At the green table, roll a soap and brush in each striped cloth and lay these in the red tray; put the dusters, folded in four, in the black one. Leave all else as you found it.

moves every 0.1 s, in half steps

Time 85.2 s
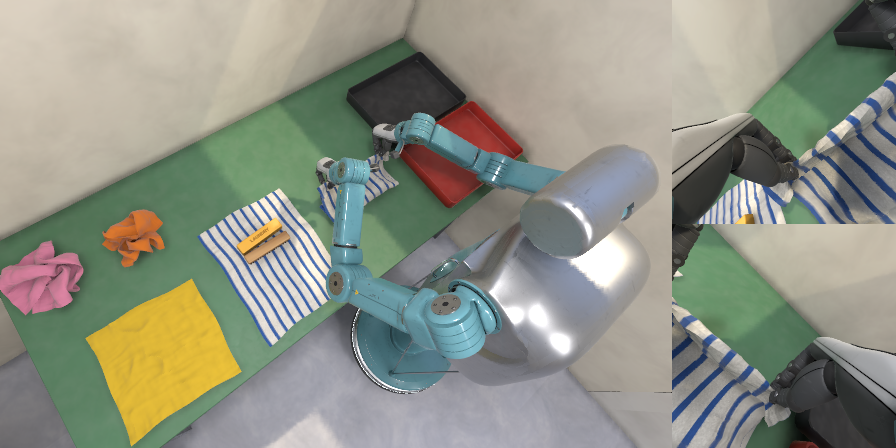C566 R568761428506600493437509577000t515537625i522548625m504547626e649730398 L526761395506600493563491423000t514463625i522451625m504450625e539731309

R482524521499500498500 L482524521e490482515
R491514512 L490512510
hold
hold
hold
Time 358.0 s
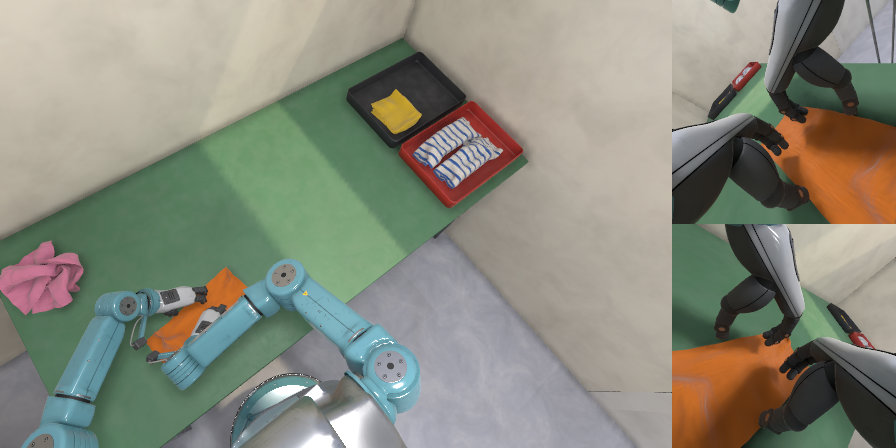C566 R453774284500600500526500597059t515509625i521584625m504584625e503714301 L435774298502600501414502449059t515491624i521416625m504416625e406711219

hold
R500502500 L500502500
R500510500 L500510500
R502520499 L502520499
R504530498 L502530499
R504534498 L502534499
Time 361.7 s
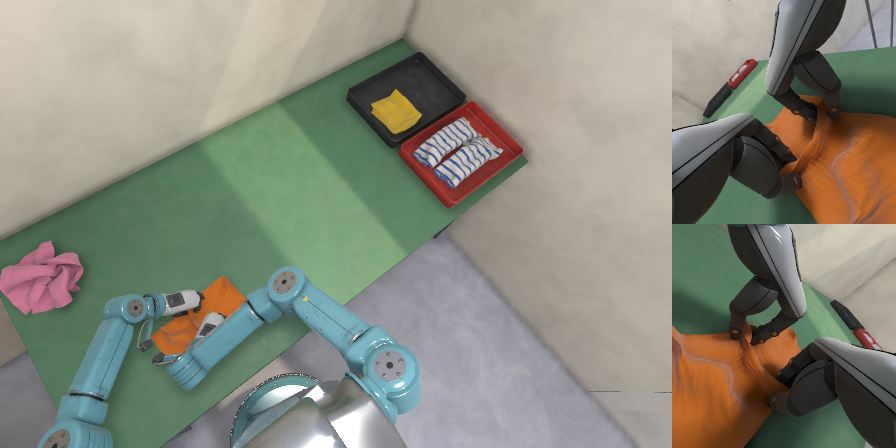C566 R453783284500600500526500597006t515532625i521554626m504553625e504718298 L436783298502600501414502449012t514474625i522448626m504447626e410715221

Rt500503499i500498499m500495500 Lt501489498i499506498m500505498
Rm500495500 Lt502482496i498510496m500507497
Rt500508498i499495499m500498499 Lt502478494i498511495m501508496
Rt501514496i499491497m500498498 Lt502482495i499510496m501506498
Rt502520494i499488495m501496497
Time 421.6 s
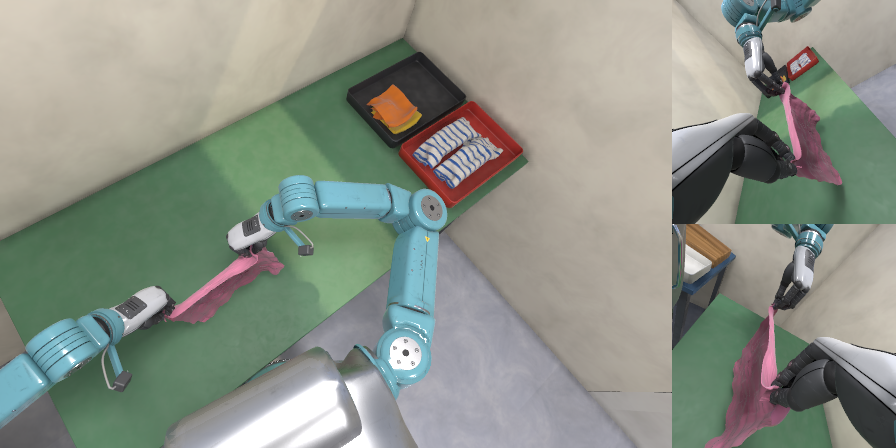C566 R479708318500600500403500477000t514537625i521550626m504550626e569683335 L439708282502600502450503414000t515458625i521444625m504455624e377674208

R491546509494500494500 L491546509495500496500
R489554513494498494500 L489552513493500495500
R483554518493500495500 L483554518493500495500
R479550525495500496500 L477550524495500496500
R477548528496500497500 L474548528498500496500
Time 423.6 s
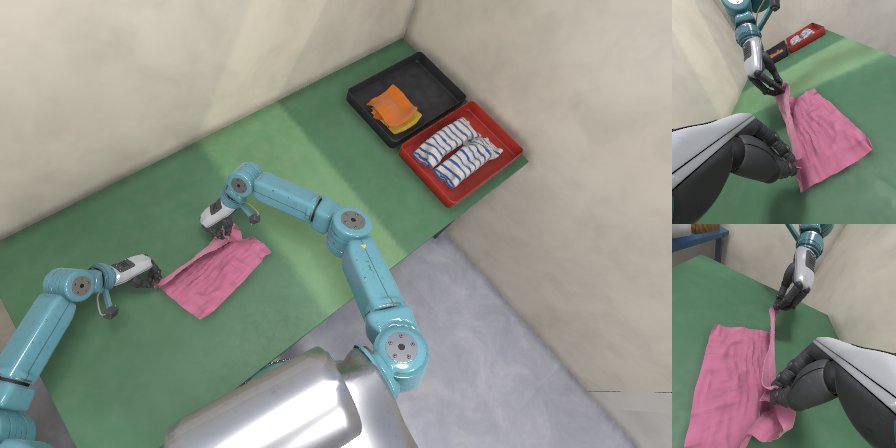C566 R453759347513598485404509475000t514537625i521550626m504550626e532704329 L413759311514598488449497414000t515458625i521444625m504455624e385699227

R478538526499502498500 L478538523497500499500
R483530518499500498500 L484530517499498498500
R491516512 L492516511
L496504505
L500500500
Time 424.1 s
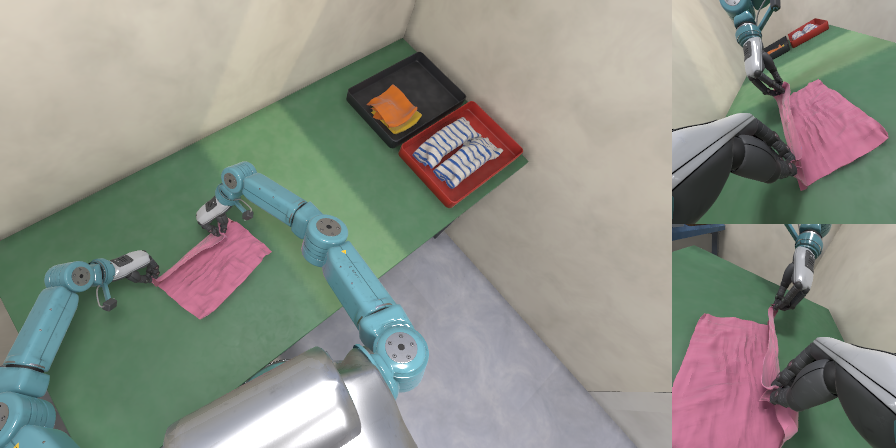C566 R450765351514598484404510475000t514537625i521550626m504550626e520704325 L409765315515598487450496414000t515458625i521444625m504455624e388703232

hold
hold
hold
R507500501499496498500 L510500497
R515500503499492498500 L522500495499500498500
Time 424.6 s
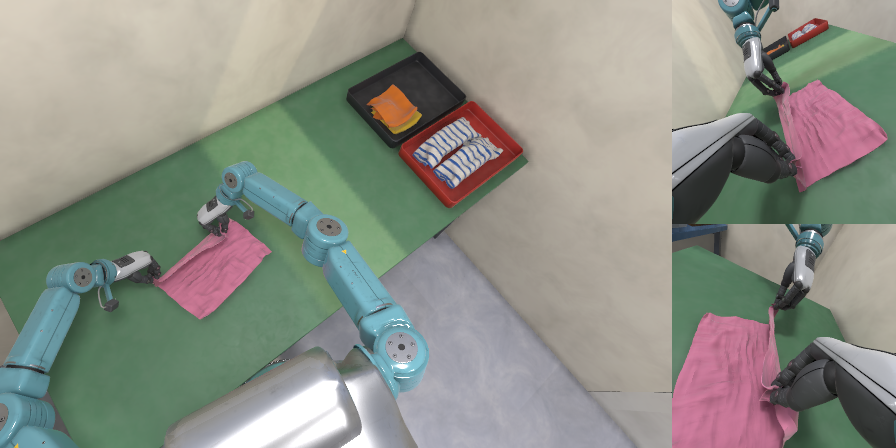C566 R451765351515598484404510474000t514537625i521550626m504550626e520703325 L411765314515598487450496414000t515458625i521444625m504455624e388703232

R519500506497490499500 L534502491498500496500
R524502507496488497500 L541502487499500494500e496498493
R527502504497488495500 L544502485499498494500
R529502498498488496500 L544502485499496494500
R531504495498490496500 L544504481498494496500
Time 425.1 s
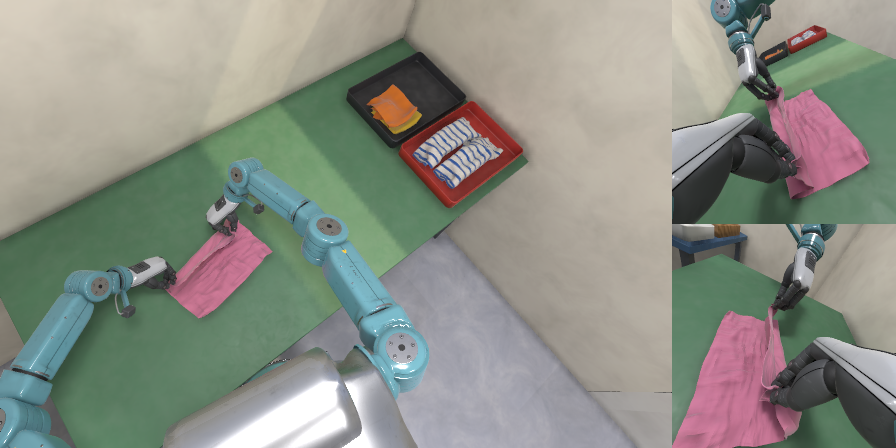C566 R458766352519597484408512463000t514537625i521550626m504550626e520703325 L422766311520597486451498413000t515458625i521444625m504455624e387703229

R532506492496492497500 L544504481496492497500
R533506489496492497500 L541504480498492496500
R532506487499492498500 L541506480499494498500
R533510485e551510515 L540510476500496500500
R533516482501498502500e558512514 L537516476500496500500
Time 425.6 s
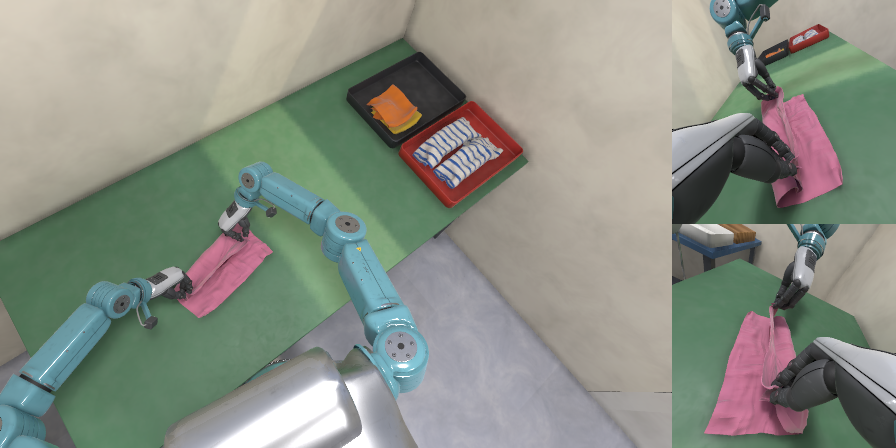C566 R466768348521596484410513458000t514537625i521550626m504550626e531706328 L433768305522597486457497410000t515457625i521444625m504455624e386704226

R533520477502498504500 L535520477501498502500
R532522476503498505500 L534524475503500505500
R532526476505500509500 L531528474507500508500
R531530477507500510500 L528530476508500511500e501508493
R525526482507500510500 L525526482508500511500
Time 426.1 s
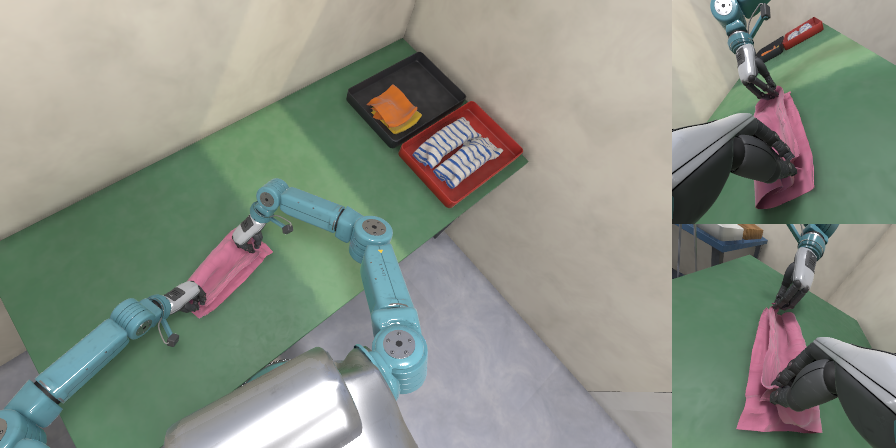C566 R475775342515598489410509458000t514537625i521550626m504550626e548711329 L442775299515598491458499409000t515457625i521444625m504455624e386706224

R518520488506500511500 L518520488507500510500
R510512493504500507500 L510512493
hold
hold
hold
R495490503501500502500 L495490503502500504500
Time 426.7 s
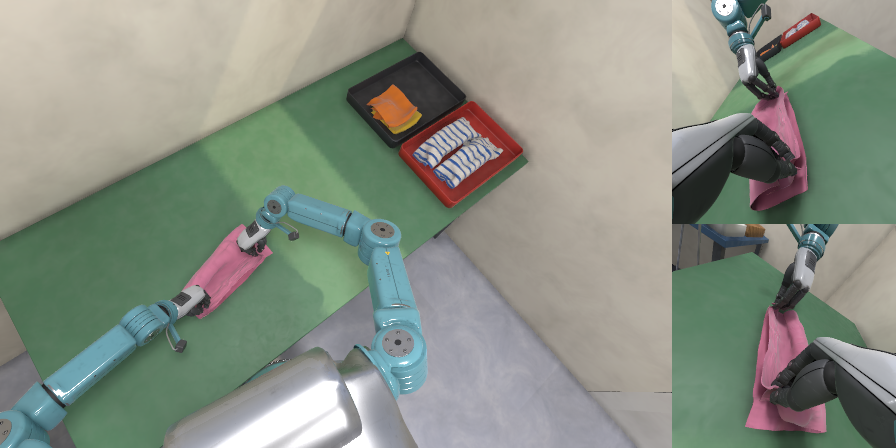C566 R476777341511599492410506458000t514537625i521550626m504550626e554713328 L443777298512599494458500409000t515457625i521444625m504455624e386708223

R489478508503500505500 L490478507506500506500
R484466513507500510500 L485468510507500508500
R481460515508500511500 L481462515507500510500
R479458516508500511500 L479458516508500511500
R478462519508500511500 L475460518508500511500
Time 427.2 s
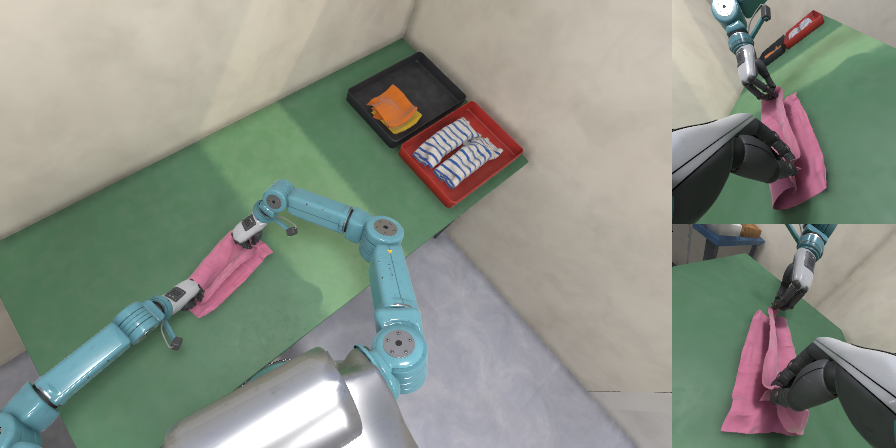C566 R472770344504600497409502458000t514537625i521550626m504550626e555710330 L440770301506600499458502409000t515457625i521444625m504455624e385704222

R475466520507500510500 L473466521507500510500
R469470523507500508500 L469470523507500510500
R466474525507500508500 L466474525505500509500
R466476525507500508500 L466476525505500509500
R465480528507500508500e471486504 L467480527507500508500e497480506
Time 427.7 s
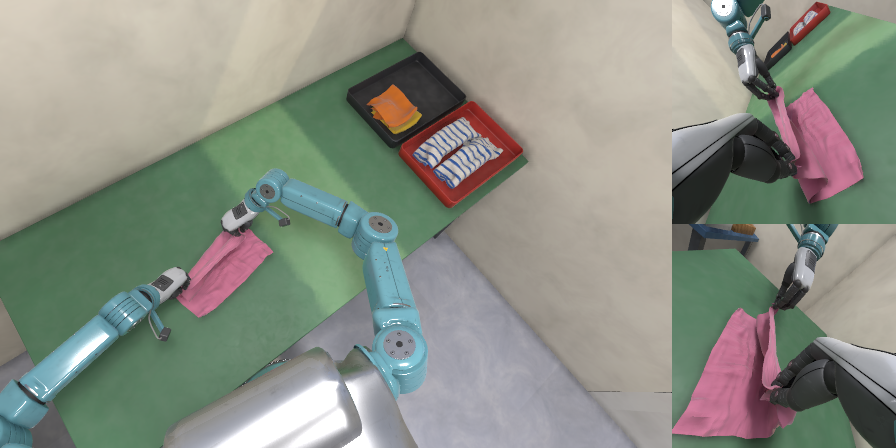C566 R463761351495600504409497458000t514537625i521550626m504550626e549708331 L430761308496600506457504410000t515457625i521444625m504455624e383699223

R465488528507500508500 L465488528507500508500
R464500526507500508500 L464500526507500508500
R466510525507500508500 L464510526507500508500
R465518528507500508500 L464518526507500508500
R465522528507500508500 L464522526507500508500
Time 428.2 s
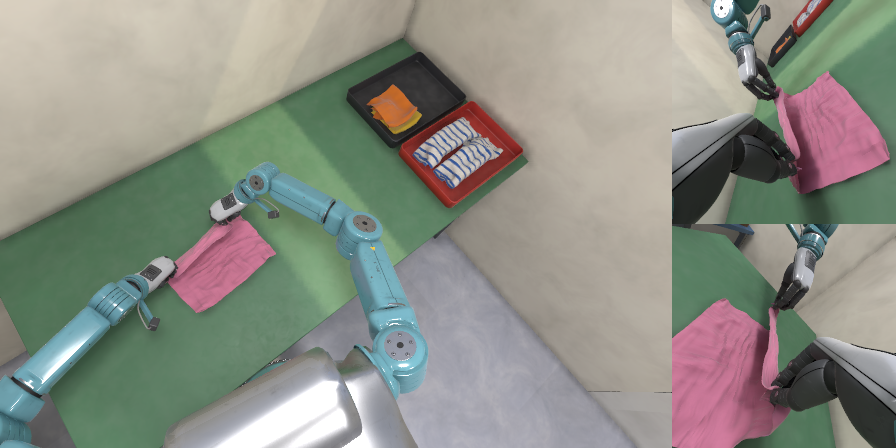C566 R453761358488599509410493458000t514537625i521550626m504550626e539708330 L420761315489599512457506410000t515457625i521444625m504455624e384698225

R469526523506500506500 L469526523504500507500
R474528519506500506500 L476530520503500505500
R484536513 L483536511502500504500
R494542506 L493542504
R498540501 L498540501501500502500
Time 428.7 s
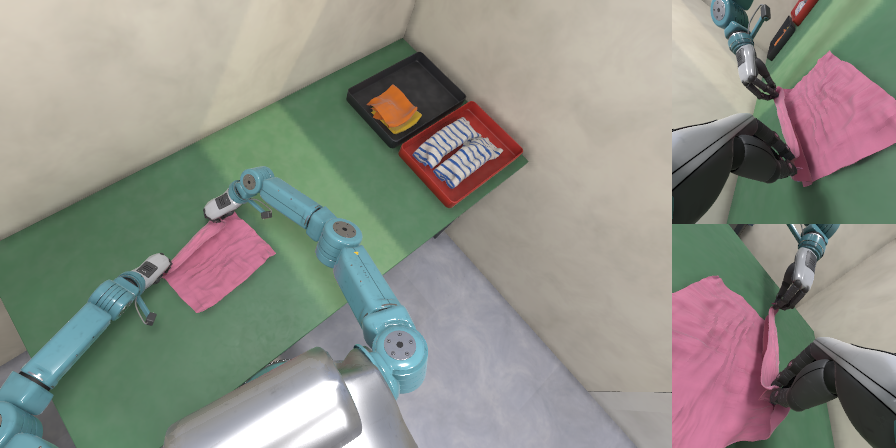C566 R448770363484598512410490457000t514537625i521550626m504550626e528710325 L415770319485598514457506410000t515457625i521444625m504455624e386702227

R500530500 L500532500
R502518499 L502516499
hold
R500500500
hold
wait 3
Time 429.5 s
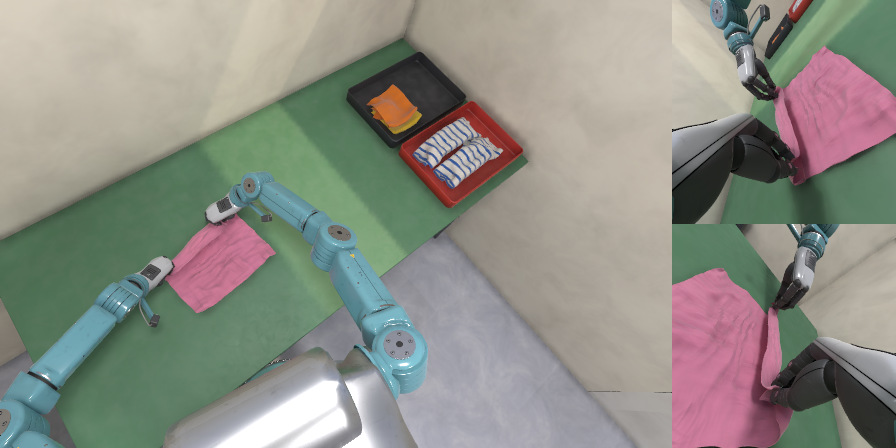C566 R448774363484598513410490457000t514537625i521550626m504550626e526711324 L415774319484598515457506410000t515457625i521444625m504455624e387705228

hold
hold
R509500495499502498500 L505502497499502498500
R519502490498502496500 L513504495498504496500
R531506486497502495500 L523506492497504495500
R536508483494502494500 L528506489494506494500
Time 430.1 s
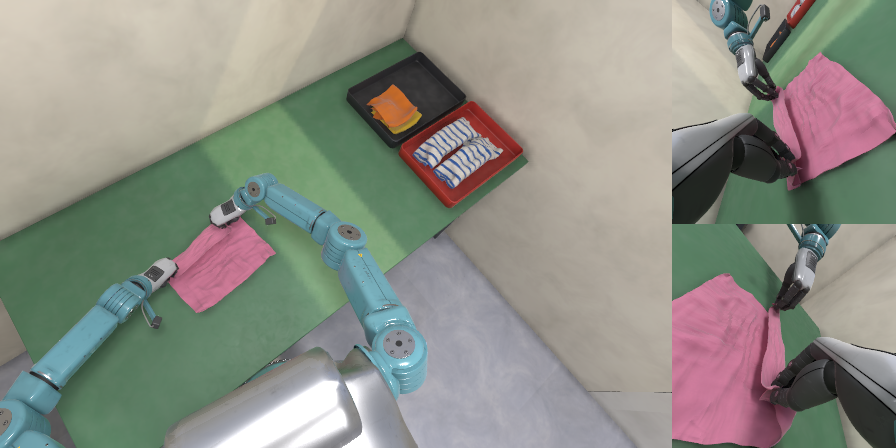C566 R451775361486598512409492459000t514537625i521550626m504550626e533713325 L418775318487598514455506411000t515457625i521444625m504455624e387705228

R538508482494502494500 L529506487494506494500
R538506482494502494500e547502511 L529506487494506494500e500494504
R539504479494502494500 L530506484494504494500
R538502477494504494500 L530504484494504494500
R538504477494504494500 L529504482493504492500
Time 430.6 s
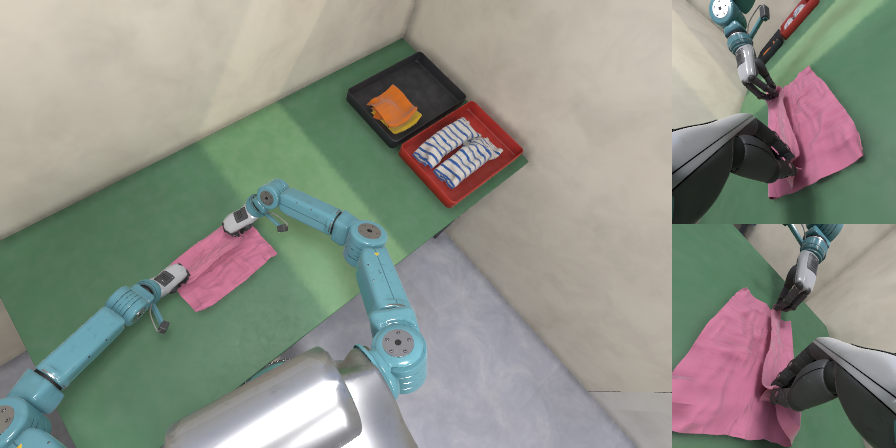C566 R463776354493599507408496462000t514537625i521550626m504550626e546714328 L427776314494599509451505413000t515457625i521444625m504455624e387705229

R536504478494504494500 L531504481493504492500
R535504477494504494500 L531504481494504494500
R535504477494502494500 L531504481495504496500
R534504475494502494500 L529502478495502496500
R533504473495502496500 L530504475495502496500
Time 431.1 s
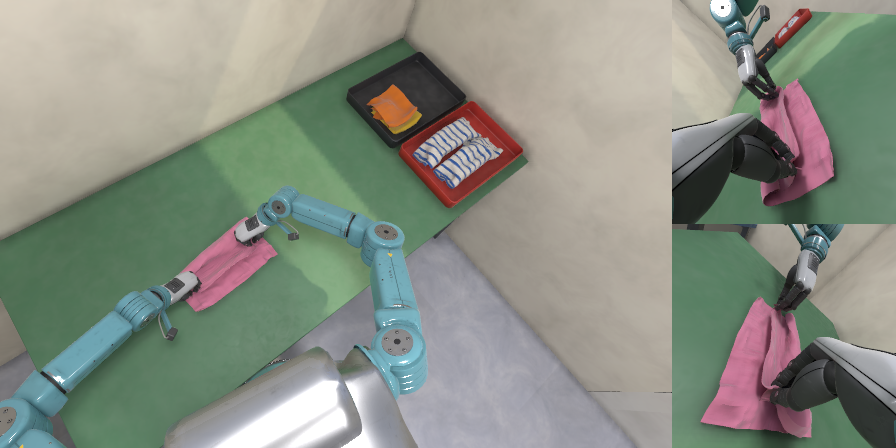C566 R472777348498600502406499465000t514537625i521550626m504550626e556715328 L435777308499600504448503414000t515457625i521444625m504455624e387706228

R532504471496500497500 L530504472
R530504472496500497500 L532504471498500496500
R526504477 L525504475498500496500
R520504482 L519504481
R510502490499498498500 L510502490
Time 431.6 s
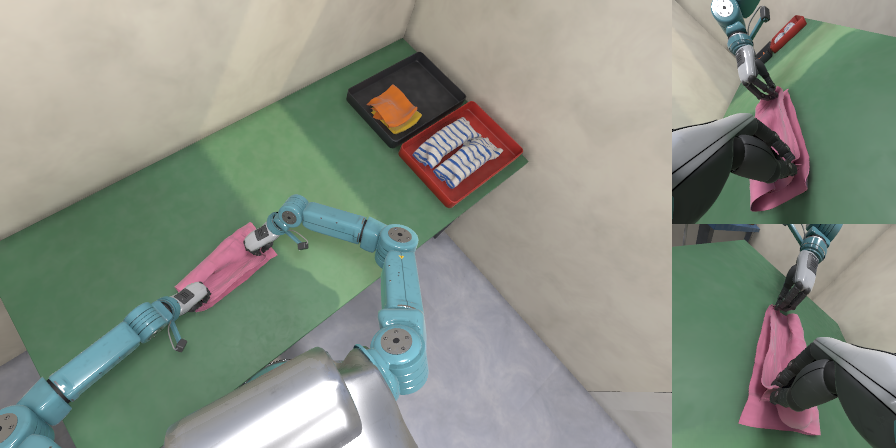C566 R479778342499600501406500465000t514537625i521550626m504550626e565715327 L442778302501600503448503415000t515457625i521444625m504455624e387709225

hold
hold
hold
hold
hold
R503502496498494501500 L501502497500504500500
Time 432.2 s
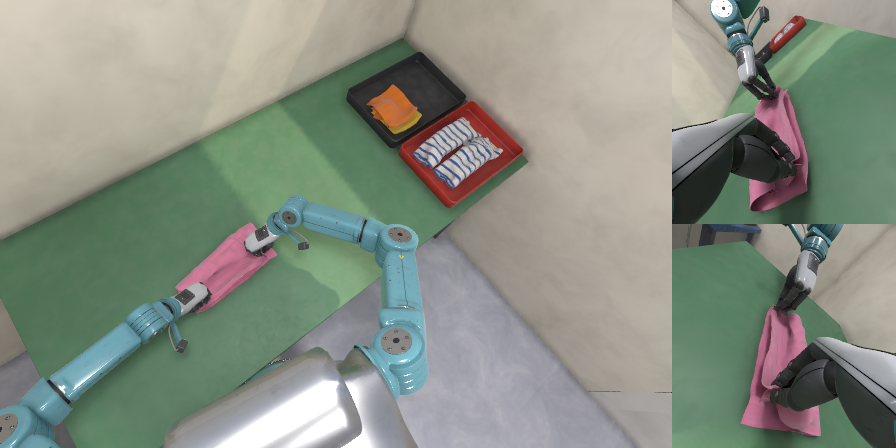C566 R479778341500600500407500464000t514537625i521550626m504550626e565715327 L442778302501600503448503415000t515457625i521444625m504455624e387709225

R504506495498488501500e496496502 L504506495500508500500
R506510494500486500500 L505510493500510500500
R506512494500486500500 L505512493500510500500
R504514495500490500500 L504514495498508501500
R502514499 L502514499
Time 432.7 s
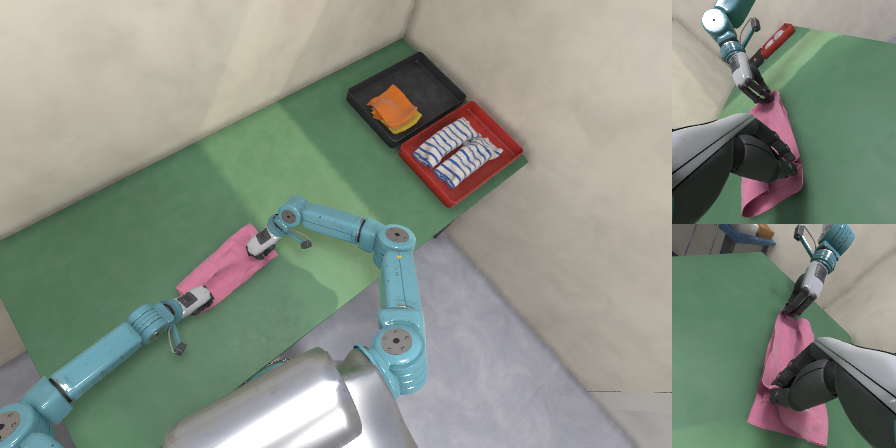C566 R481781340500600500411500454000t514537625i521550626m504550626e564715327 L443781300501600502441503419000t515457625i521444625m504455624e388709226

R500512500500498500500 L500512500
R500510500 L501510497
L499508498
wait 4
R500502500
hold
R502502499
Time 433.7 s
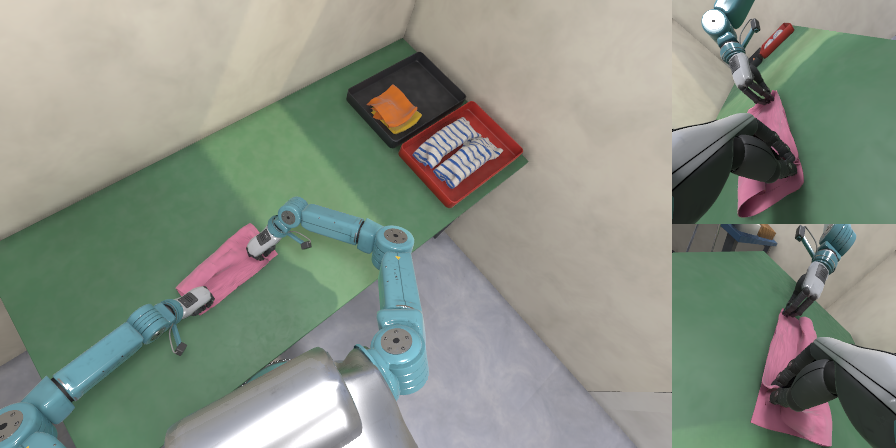C566 R481783340500600500411500454000t514537625i521550626m504550626e563716326 L443783300501600502441502419000t515457625i521444625m504455624e388709226

hold
R501502502
hold
R501502502t502515495i499491496m500496497 L499504498500500500500t501489496i500505498m500499500
R504502503t502502498i500503500m500507499 L498504496t500502499i500497500m500489502
R505502504t501489499i500517500m500517500 L497504495t500517500i500487500m500481502
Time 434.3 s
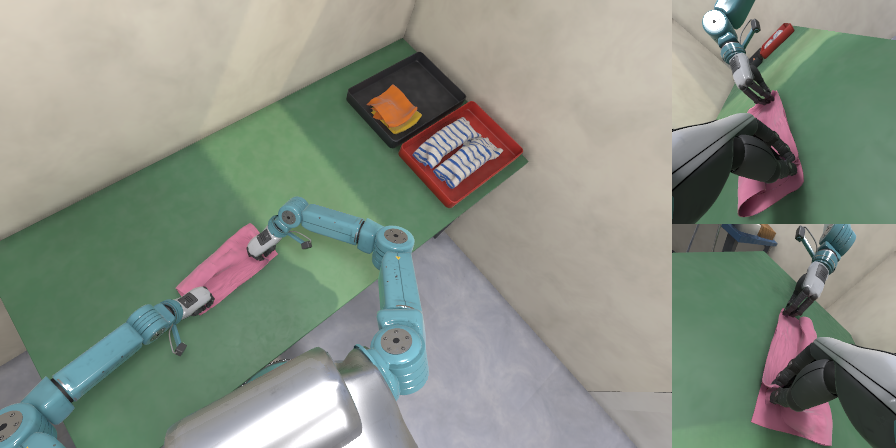C566 R481783340500600500411500454000t514538625i521552626m504551626e563716326 L443783300501600502441503419000t515457624i521443625m504453624e388710226

R505502504t501483500i500520500m500521501 L495504496t499522500i500485500m500478502
R504500503t501481500i500521499m500517500 L495502496t499520500i500485500m500481500
R504500503t500484499i500516498m500510499 L497500495t500511500i500489500m500481500
R504502503t500489499i500506499m500506499 L497500495t500505500i500493500m500485499
R505502504t500493499i500499500m500501499 L496502497t500501500m500488499
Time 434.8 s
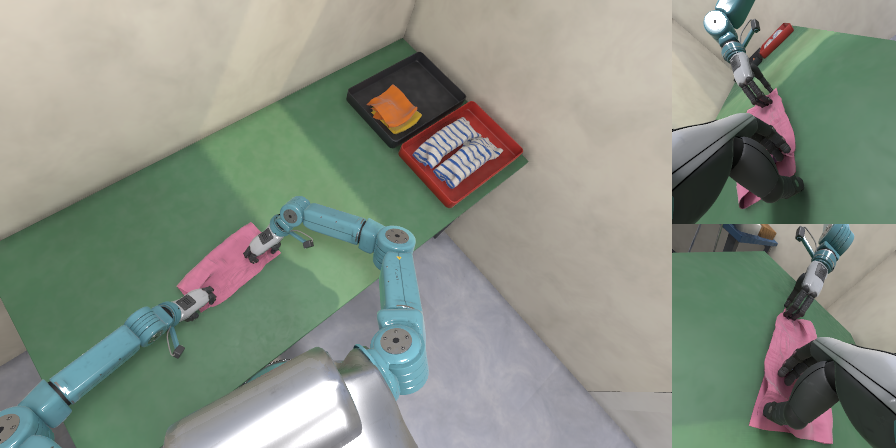C566 R482783341500600500412500453041t515518624i521576624m504573625e564716326 L442783299501600502441503419039t515479624i521424625m504425625e387709224

R505500504t500501500i500501501 L496502497m500494500
R505500504t501510500i500499501m500497500 L495500496i500501500
R504500503t501517499i500496500m500496500 L497500495i500502500m500501501e496492500
R504500503t501517498i500494499 L498502496i500503500m500503501
R505500504i500494499m500497499 L496500497i500504500m500505501
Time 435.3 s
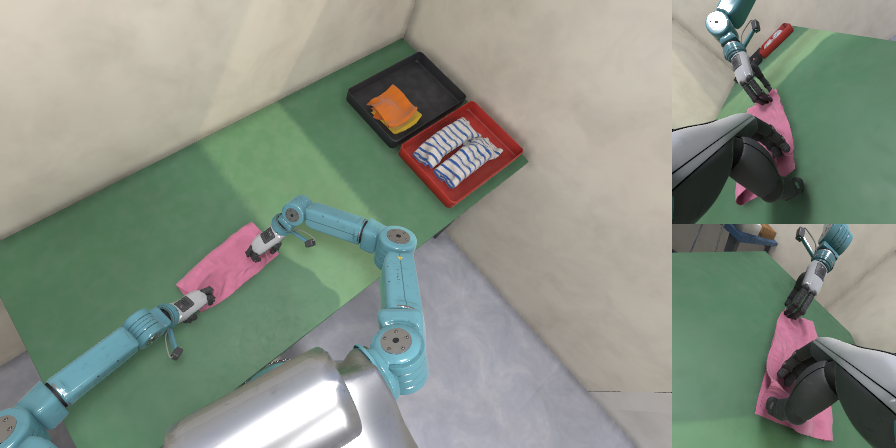C566 R483783342500600500412500453026t516530623i521572625m504570625e565716326 L441783298501600502441503419042t515479624i521424625m504421625e387708224

R505500504t500505499m500497499 L495500496i499504500m500505500
Rt499488502i500502501m500503501 Li499504500m500505500
R502500499 L499502498m500504500
Lm500504500
hold
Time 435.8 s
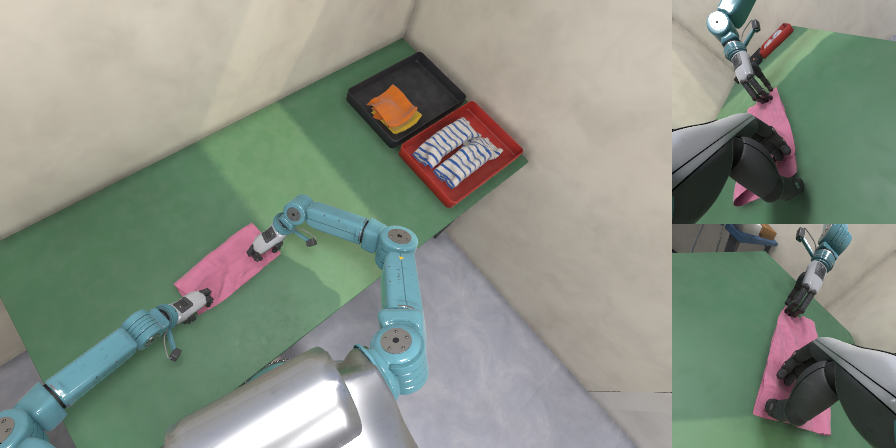C566 R484783342500600500411500454033t515523624i521572625m504572625e565716326 L441783297501600502441503419036t515479624i521428625m504427625e386708223

Rt500497501 Li500501501
hold
Rt500498501
hold
Lm500499500
R501494502 L499494498
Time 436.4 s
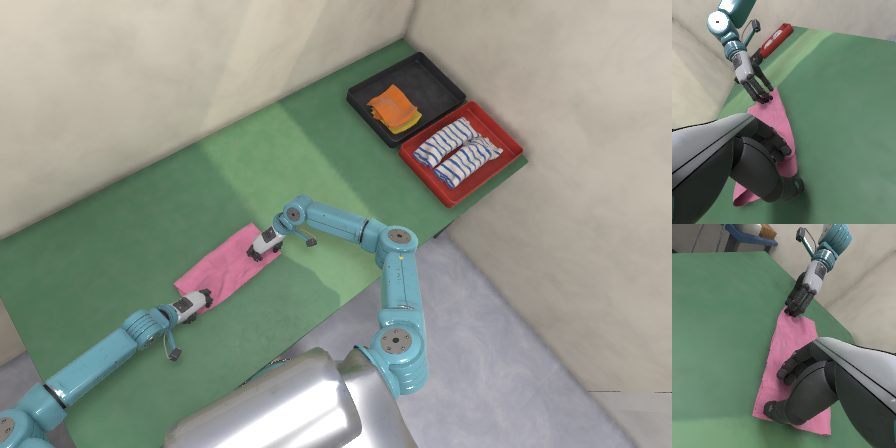C566 R484783342500600500412500453036t515521625i521572625m504572625e565716326 L441783297501600502441503419035t515479624i521429626m504428625e386708223

R501486502 L497486499i501500499
R501472502500502500500 L497472499
R501464502t500501500 L498462501i500499499
R499458503500508500500t500501499 L495456507i500499500
R497454504500518500500 L492456515
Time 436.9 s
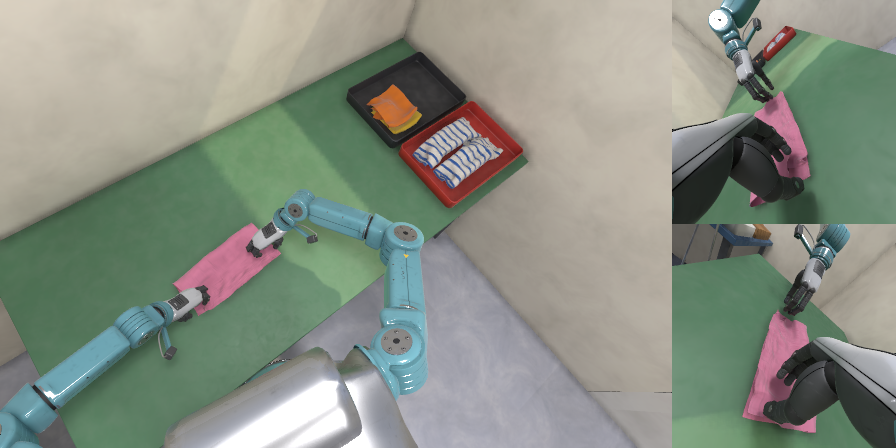C566 R484774343500600500409500458036t515521625i521572625m504572625e568713327 L439774298501600502441502419035t515479624i521428625m504428625e384704222

R493452504500524500500 L491454521
R490452503500528500500 L490452524
R490458503500526500500e514476506 L492456523
R494466501500522500500 L493466520
R496478500498514501500 L495480512
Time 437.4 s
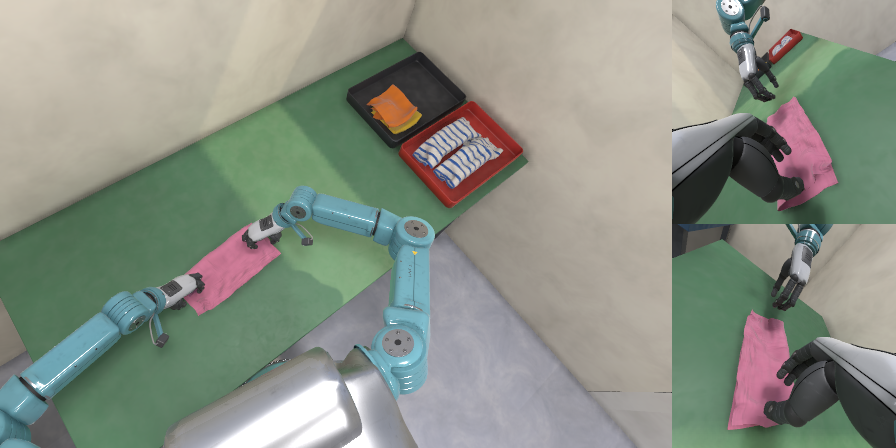C566 R482763343500600500402500479035t515521624i521572625m504572625e572707329 L437763303501600502441503419036t515479624i521428625m504428625e383698225

hold
R500500500500500500500
hold
Rt500499500i500501500m500502500 Lt500501500i500498500m500499500
R499500498500506500500t500493500i500507500m500507500 L500500504500502500500t500507500i500493500m500493500
R497500495500514500500t500488500i500512500m500512500 L500500509t500512500i500488500m500488500
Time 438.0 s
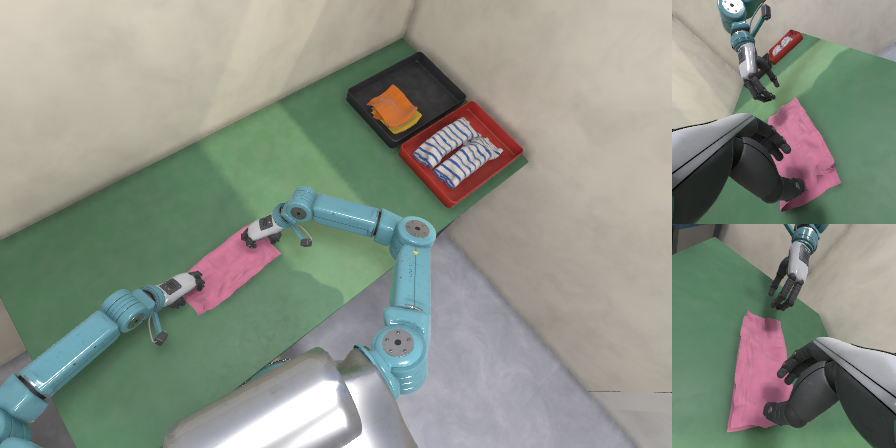C566 R482763343500600500401500483042t515518624i521576626m504576626e573707329 L437763304501600502440502420042t515482624i521424625m504424625e384697226

R497502490500522500500 L501500515500504500500
R496502488500528500500 L502500520500504500500
R494500489500532500500 L499500523500506500500
R494498489500534500500 L501500522502506499500
R493500488500534500500 L501498522502506499500
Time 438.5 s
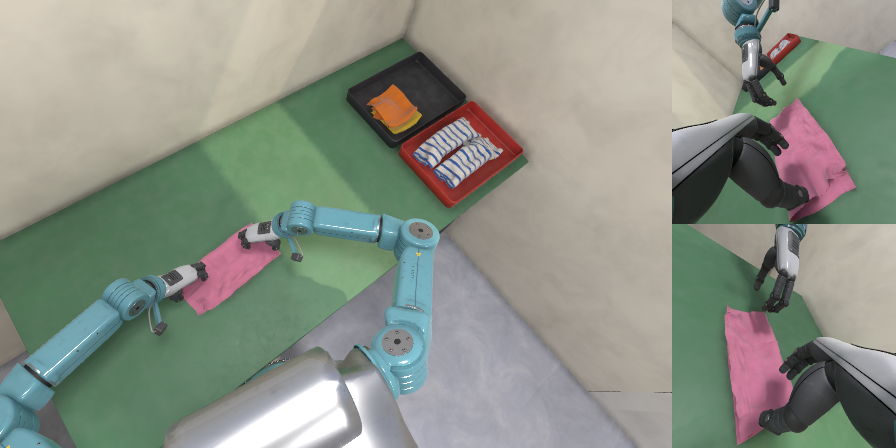C566 R481763341500600500400500507059t515510624i521584625m504584625e575707328 L437763309502600502437503422059t515490624i521416625m504416625e386698230

R495500487500534500500 L501500522
R495500487500534500500 L499500523500504500500
R493500488500532500500 L501500522500506500500
R493500488500532500500 L501500522500506500500e511496521
R493500488500534500500 L501500522500506500500
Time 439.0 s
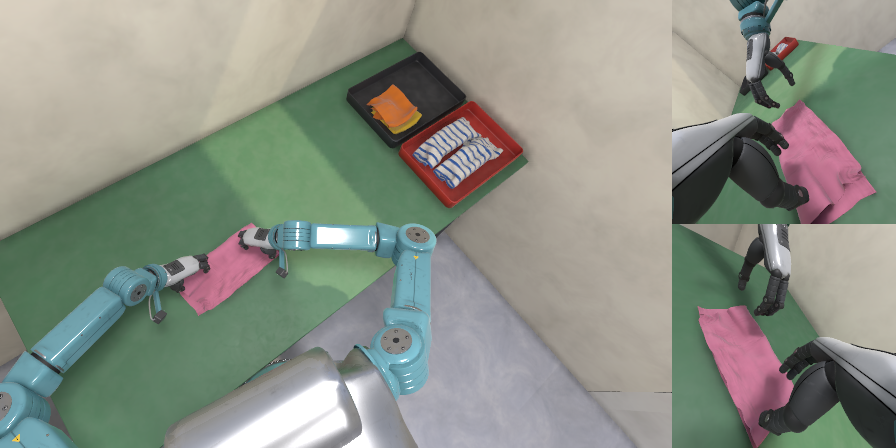C566 R479763337500600500407500537060t515509624i521584625m504584625e575711326 L438763315502600502433503426059t515490624i521416625m504416625e388698235

R493500488500534500500 L499500523500506500500
R493500488500534500500e483514498 L500502521500506500500
R495500487500534500500 L498500522
R495498487500532500500 L501500522500504500500
R493500488500532500500 L501502522500506500500
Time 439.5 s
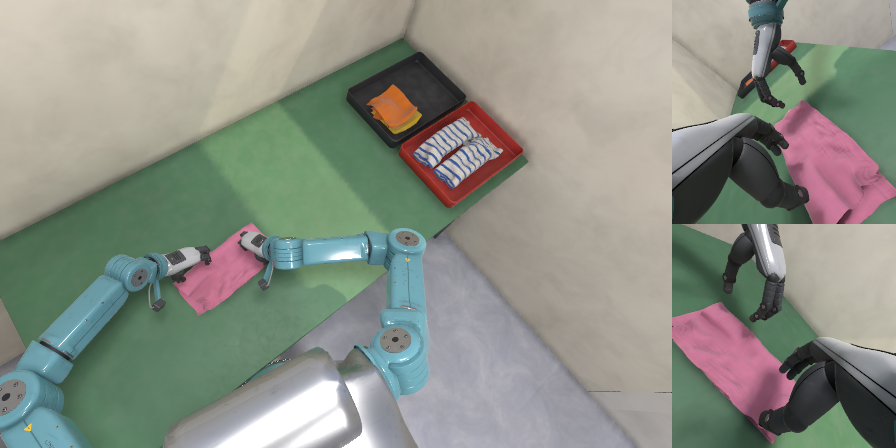C566 R478763333500600500425500566060t515509624i521584625m504584625e570716325 L437763321503600502429503429059t515490624i521416625m504416625e392699240

R492504489500534500500 L502502521502506499500
R492506489500534500500 L506504520503506501500
R489508488500532500500 L509508518501506502500
R487512489500532500500 L509510516500508500500
R487512489500532500500 L510512515500508500500
